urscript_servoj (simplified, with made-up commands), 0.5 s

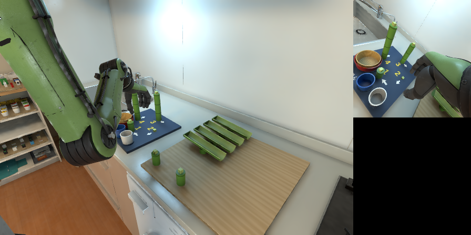R joints -9 17 123 -76 33, 433 -251 191, 7 4 -100, 92 -40 5, 49, tips 15 15 124, 21 79 126, 4 79 125, -13 79 122. Torso joints 924. Base. Camera -266 -493 532, 87 9 -48, 9 -100 -3
servoj([-0.1646, 0.3030, 2.1503, -1.3342, 0.5814])
rq_move(125)
set_thumb([0.015, 0.015, 0.124])
set_index([0.021, 0.079, 0.126])
set_middle([0.004, 0.079, 0.125])
set_ring([-0.013, 0.079, 0.122])
set_torso([0.924])
set_base([0.000, 0.000, 0.0000])

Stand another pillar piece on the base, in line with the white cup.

servoj([-0.3214, 0.5751, 2.3207, -1.5759, 1.1121])
rq_move(124)
set_thumb([0.015, 0.014, 0.124])
set_ring([-0.012, 0.080, 0.121])
set_base([0.000, 0.000, 0.0002])
